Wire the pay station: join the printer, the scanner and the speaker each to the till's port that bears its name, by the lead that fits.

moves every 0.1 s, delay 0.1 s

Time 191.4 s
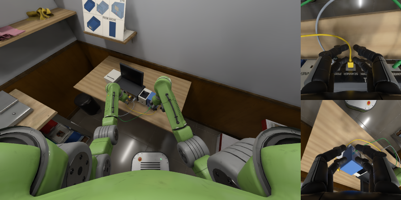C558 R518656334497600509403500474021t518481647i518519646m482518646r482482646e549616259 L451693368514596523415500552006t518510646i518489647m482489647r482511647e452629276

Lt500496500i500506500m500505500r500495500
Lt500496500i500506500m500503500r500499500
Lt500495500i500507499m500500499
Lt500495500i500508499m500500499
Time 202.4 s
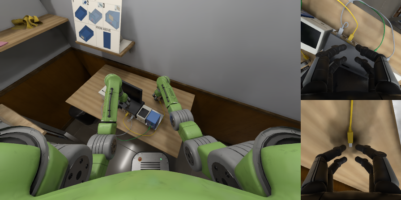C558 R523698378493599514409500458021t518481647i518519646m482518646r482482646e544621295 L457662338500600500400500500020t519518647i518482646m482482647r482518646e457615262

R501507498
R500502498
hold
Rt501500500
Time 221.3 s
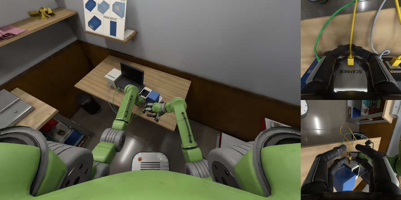C557 R500662327432571519433430523021t518482647i518519647m482518647r482482646e557626240 L482693361512597519416501554000t519504646i518495648m482487646r482513646e462628274

hold
L504498506
hold
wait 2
L503499503
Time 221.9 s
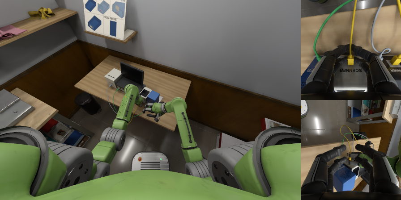C557 R500662327432571519433430523021t518482647i518519647m482518647r482482646e557626240 L482693361512597519416501554000t519504646i518495648m482487646r482513646e462628274

L501499500
L500499499
L499499498
hold
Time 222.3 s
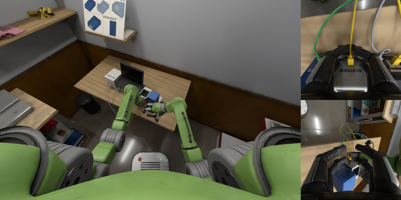C558 R499662326432571518433429523021t518482647i518519647m482518647r482482646e556626239 L482693360513597519416501554000t519504646i518495648m482487646r482513646e461629271

L500499498
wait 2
Lt499472481i500542468m500540473r500460474
Lt499481488i500531479m500531482r500469483
Lt500501497i500506494m500510495r500490495
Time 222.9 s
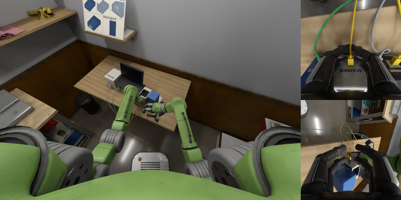C558 R499662326432571518433429523021t518482647i518519647m482518647r482482646e556626239 L481692359513597519416501554000t518504646i518495647m482487646r482513646e461629271

Lt500515500i500487499m500494500r500506500
Lt500516500i500484500m500492500r500508500
Lm500491500r500508500
hold
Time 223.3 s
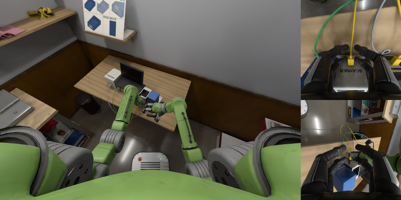C558 R499662326432571518433429523021t518482647i518519647m482518647r482482646e556626239 L481693359513597519416501554021t518519646i518482647m482480646r482520646e461629271

Lm500498500r500502500
L499497499r500499500
L497485495m500501500
L494470491
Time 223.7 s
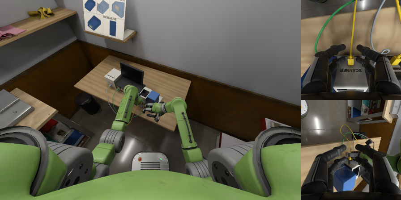C558 R499662326432571518433429523021t518482647i518519647m482518647r482482646e556626239 L481689358513597519416501554026t518521646i518479647m482478646r482521646e461628270

L489457484
L483452479
L479454478
L476460480
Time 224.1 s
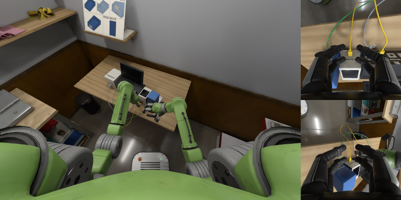C558 R499662326432571518433429523021t518482647i518519647m482518647r482482646e556626239 L475672352513597520415500553026t518521646i518479647m482479646r482521646e459625263

L478470483
L483478487
L491488493
hold
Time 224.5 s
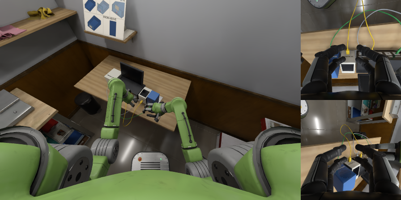C558 R500662326432571518433429523021t518482647i518519647m482518647r482482646e556626239 L468663346513597520416500554026t518521646i518479647m482479646r482521646e457622260

hold
L500499499
hold
hold
L499500498
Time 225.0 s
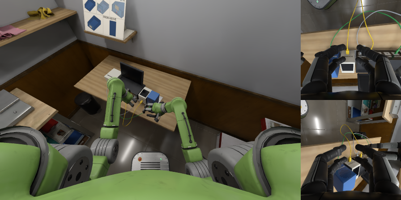C558 R499662326432571518433429523021t518482647i518519647m482518647r482482646e556626239 L468663346513597519416501554026t518521646i518479647m482479646r482521646e457622260

hold
hold
L500499499
hold
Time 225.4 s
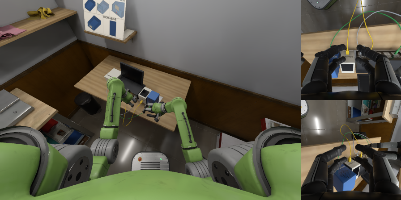C558 R499662326432571518433429523021t518482647i518519647m482518647r482482646e556626239 L468663346513597519416501554026t518521646i518479647m482479646r482521646e457622260

hold
hold
hold
hold
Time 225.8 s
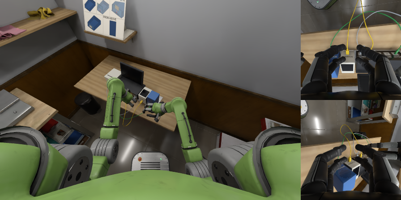C558 R499662326432571518433429523021t518482647i518519647m482518647r482482646e556626239 L468663346513597519416501554026t518521646i518479647m482479646r482521646e457622259

hold
hold
hold
hold
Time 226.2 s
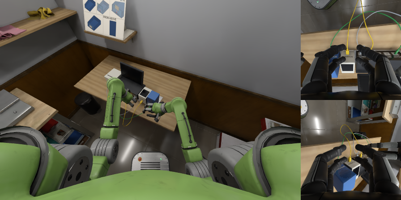C558 R499662326432571518433429523021t518482647i518519647m482518647r482482646e556626239 L468663346513597519416501554026t518521646i518479647m482479646r482521646e457622260

done
